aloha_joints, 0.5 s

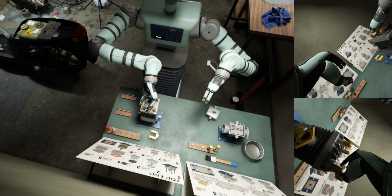R joints 101 40 -76 108 60 -97 50, 594 -16 201, 69 -48 -54, 57 82 0, 12, tips 12 22 104, 13 57 106, 5 36 63. L joints 38 64 6 132 84 -93 60, 508 260 242, 41 -13 -90, -86 26 -43, 37, tips 12 -14 105, 17 -64 105, 4 -64 106. Torso joints 186. Base. Camera 933 93 969, -45 -12 -89, -24 97 -1
[0.671, 1.110, 0.110, 2.297, 1.468, -1.616, 1.045, 0.46, 0.012, -0.014, 0.105, 0.017, -0.064, 0.105, 0.004, -0.064, 0.106, 1.770, 0.700, -1.325, 1.884, 1.050, -1.698, 0.881, 0.15, 0.012, 0.022, 0.104, 0.013, 0.057, 0.106, 0.005, 0.036, 0.063, 0.186, 0.000, 0.000, 0.000]

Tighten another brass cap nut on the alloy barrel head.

[0.671, 1.110, 0.110, 2.296, 1.468, -1.616, 1.045, 0.46, 0.012, -0.014, 0.105, 0.017, -0.064, 0.105, 0.004, -0.064, 0.105, 1.692, 0.892, -1.288, 1.977, 0.902, -1.159, 0.435, 0.15, 0.012, 0.021, 0.105, 0.013, 0.057, 0.105, 0.005, 0.036, 0.063, 0.186, 0.000, 0.000, 0.000]
